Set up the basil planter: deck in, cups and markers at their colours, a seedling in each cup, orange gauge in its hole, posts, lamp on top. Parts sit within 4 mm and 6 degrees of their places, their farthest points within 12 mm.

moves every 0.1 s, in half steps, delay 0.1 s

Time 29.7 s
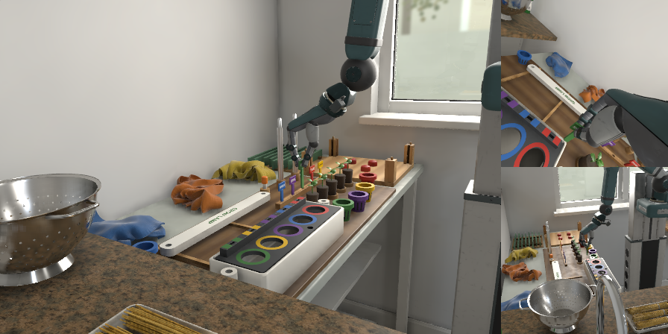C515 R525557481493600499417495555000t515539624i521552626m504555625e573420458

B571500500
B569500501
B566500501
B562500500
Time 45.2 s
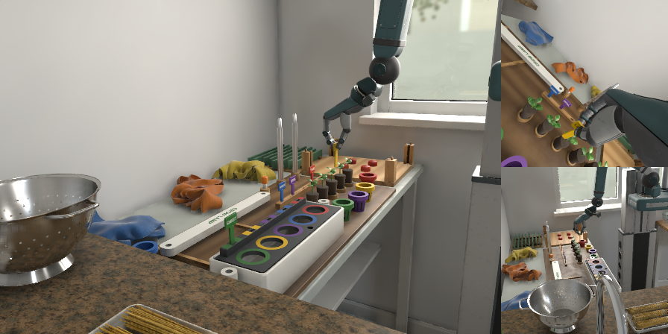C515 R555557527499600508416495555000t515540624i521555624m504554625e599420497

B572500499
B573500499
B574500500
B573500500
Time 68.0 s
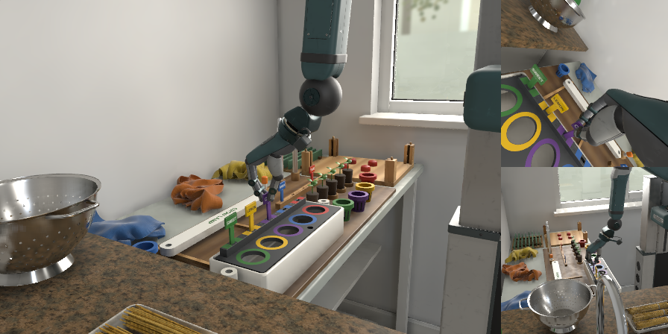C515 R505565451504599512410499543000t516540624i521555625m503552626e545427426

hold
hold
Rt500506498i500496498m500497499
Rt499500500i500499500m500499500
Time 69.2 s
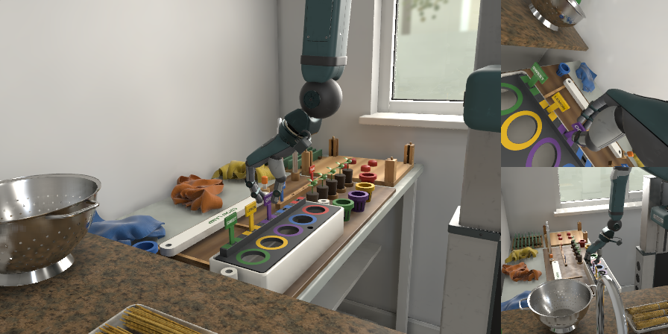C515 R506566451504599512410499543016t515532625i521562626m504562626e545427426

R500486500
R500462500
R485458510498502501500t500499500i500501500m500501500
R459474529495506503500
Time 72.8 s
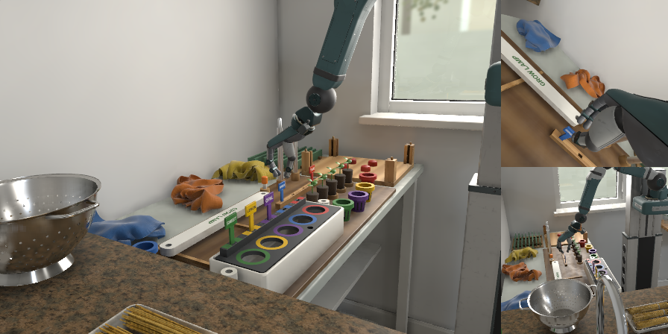C515 R518575525501600503416500554017t515531625i521563626m504563625e576443488

hold
R498512501
R497524504
R497528504
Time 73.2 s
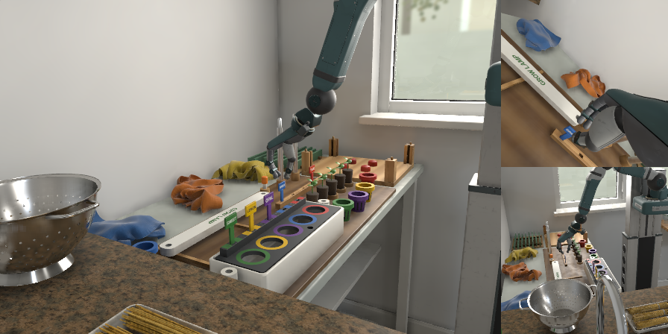C515 R518576525502600503416500554017t515531625i521563626m504563625e575444488

R498528501t500506500i500494500m500495500
R500526500
R500522500i500494500m500495500
R500514500t500505500i500494500m500494500
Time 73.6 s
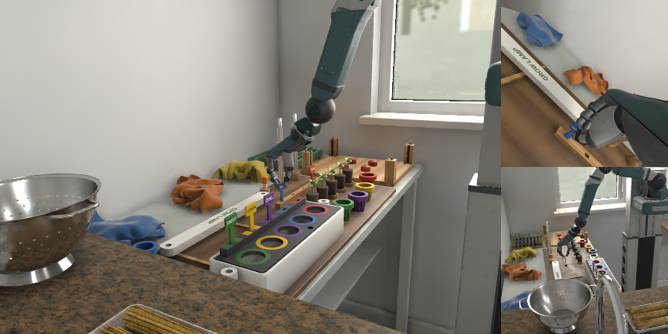C515 R518582525502600503416500554010t515535625i521559626m504560626e574449489

Rt500505500i500494500m500495500
Rt500505500i500494500m500494500
Rt500503499i499497499m500499499
Rt500508496i499494497m500498498
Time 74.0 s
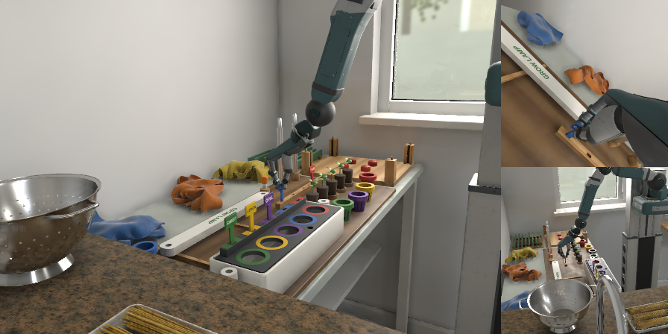C515 R518583525501600503416500554001t515538625i522554627m504554626e573451490

Rt501514494i499493496m500497497
R500496500t502516494
R500476500t502515495
R502454499i499492497
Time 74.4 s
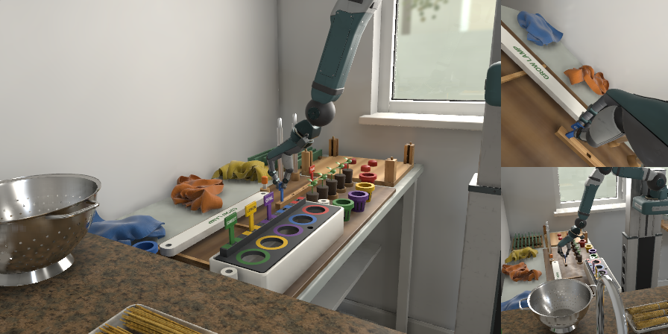C515 R518583525501600503416500554000t515539624i521553626m504554625e574451489

R505428497t502512496
R510412493
R528410480501500502500
R549422465
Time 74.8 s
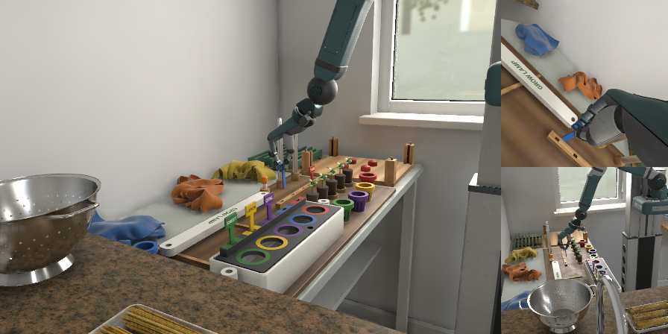C515 R519567524501600503416499554000t515540624i521553626m504554625e578439487

R567442451502500504500
R577462444502500504500
R578478442502500504500
R572488447502500504500
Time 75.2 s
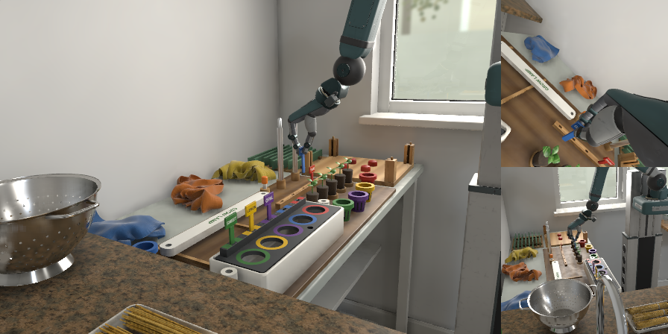C515 R534556514498600505416496554000t515540624i521553626m504554625e586423481

R550506462
R528520480
R510518493
R504508498
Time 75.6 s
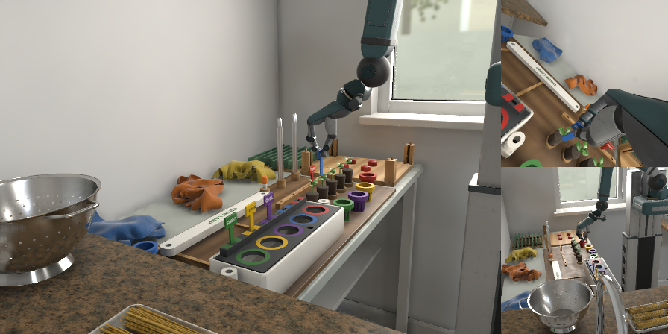C515 R543557507497600506416494554000t515540624i521553626m504554625e588420479

hold
hold
B501500500
B508500500
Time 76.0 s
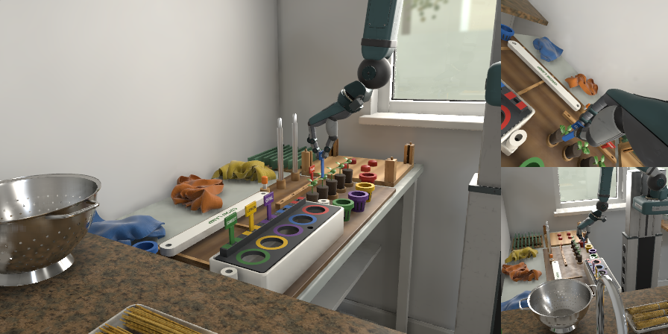C515 R543558507497600506416494554000t515540624i521553626m504554625e587421480

B520500500
Rt501512496i499490496 B535500500
B548500500
B557500501
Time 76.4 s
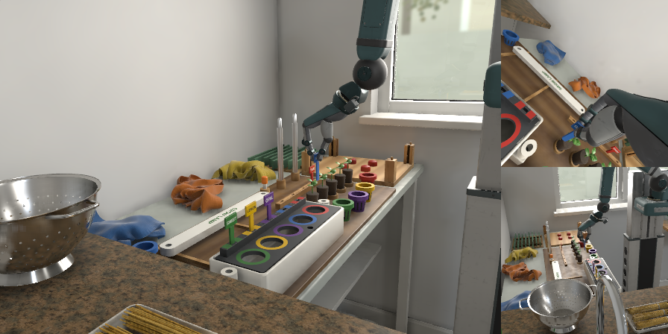C515 R537558498497600505416494555000t515539624i521553626m504554625e583421473

B561500501
B561500500
B557500500
B550500500
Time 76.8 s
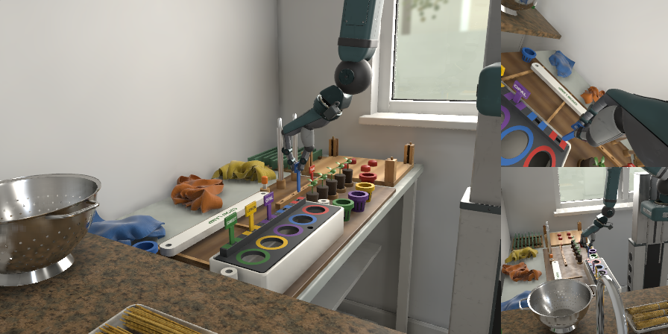C515 R523558477497600506416494554000t515539624i520553626m504554625e569421452

B539500501
B525500500
B511500500
hold
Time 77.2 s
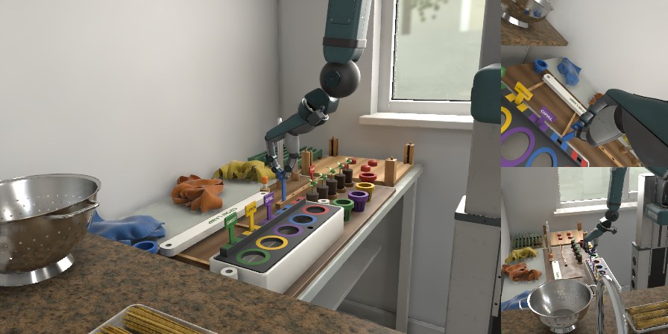C515 R514558464497600506416494554000t515539624i520553626m504554625e559421438

hold
hold
hold
hold
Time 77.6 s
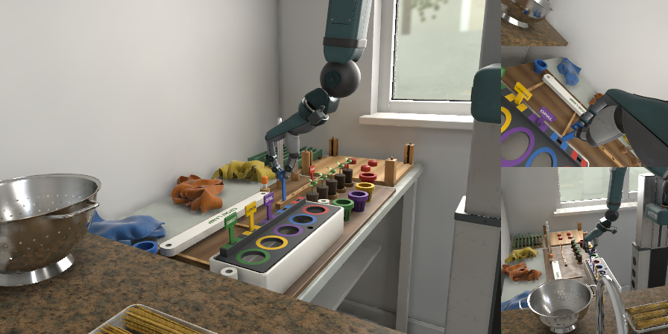C515 R515558465497600506416494554000t515539624i520553626m504554625e559421438

Rm500497500
hold
hold
hold
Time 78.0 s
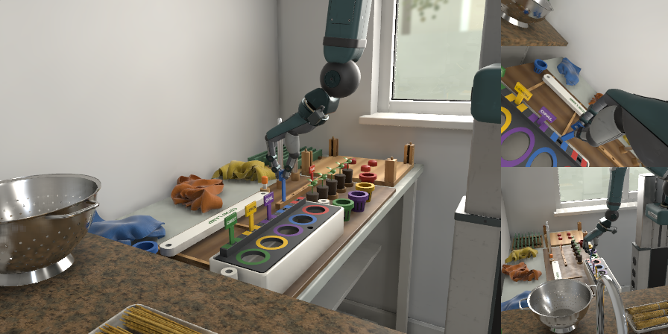C515 R515558465497600506416494554000t515539624i520553626m504554626e559421438

hold
R503506501499502503500
R506514499500504504500
R506516499500504504500
R504514500500504504500
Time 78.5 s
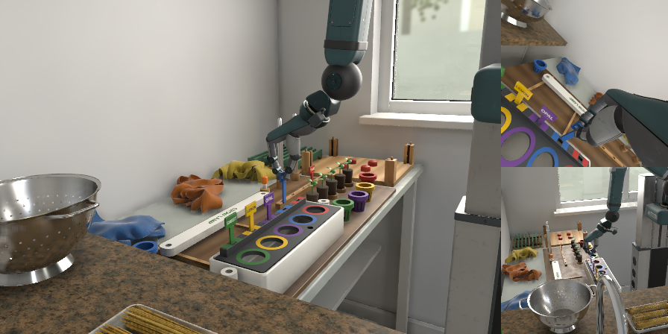C515 R515559465495600506417493556000t515539624i520553626m504554626e558422438

R501512502
R500508504
R499506503
hold
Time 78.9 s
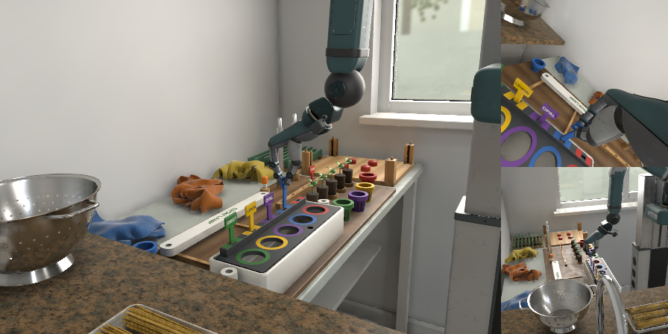C515 R515561465494600506418491557000t515539624i520553626m504554626e557425440

R500500500
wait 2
R501502502
R500502504500502500500
R500504504i500491496m501497498
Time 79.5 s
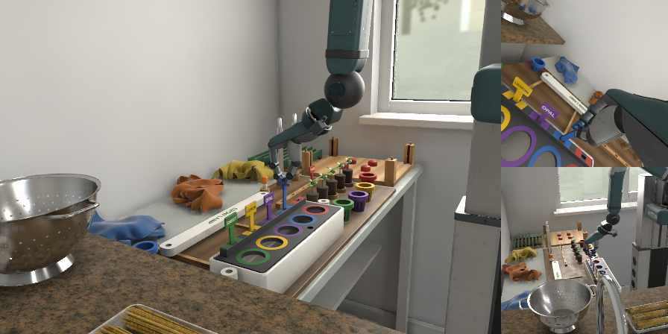C515 R515562465494600506418492557000t515539624i520553626m504554626e557425440

R499506503
hold
hold
hold
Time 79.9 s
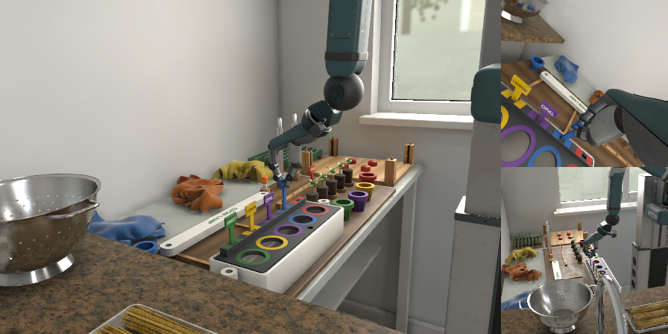C515 R515563466494600506419492558000t515539624i521553625m504555626e556426441

R498504496
R496510491500498500500
R496516493
R498518496
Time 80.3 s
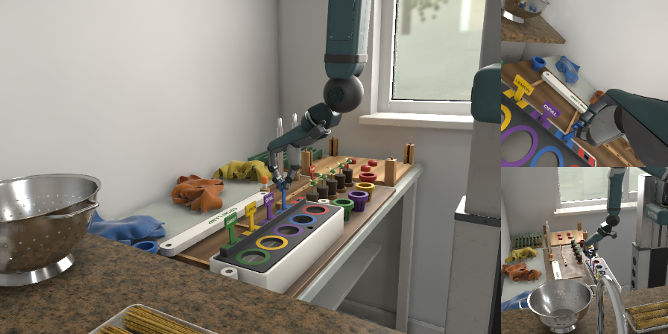C515 R515564465494600505418492557000t515539624i521553625m504555625e555427441

R500512500
hold
hold
hold
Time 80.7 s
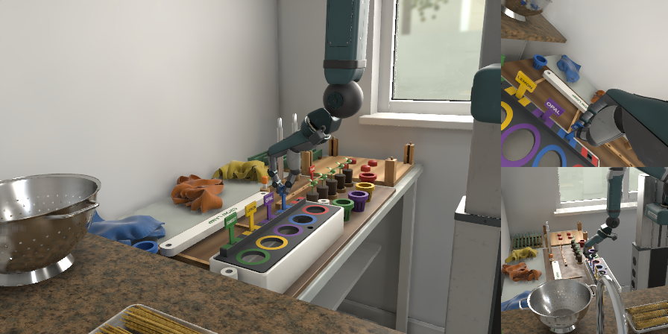C515 R515566465493600506418491557000t515539624i521553625m504555625e554429442

Rt501506498i500496498m500498499
Rt500501500i500499500m500499500
Rt500498500i500502500m500502500
Rt500496500i500504500m500505500
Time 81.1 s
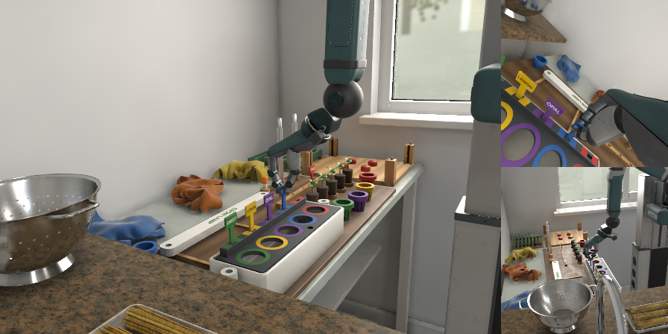C515 R515566465494600506418492557001t515538624i521554626m504555626e554429442

Rt500493500i500509500m500508500
Ri500507500m500506500
Rt500496500m500503500
Rt500499500
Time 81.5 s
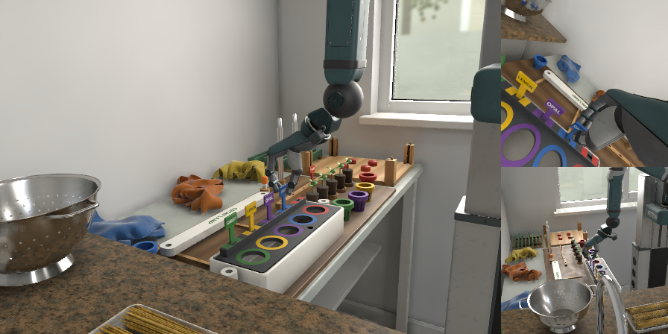C515 R515566465494600505418492557015t515532624i521562626m504562625e554429442

hold
hold
R500488500
R500470500
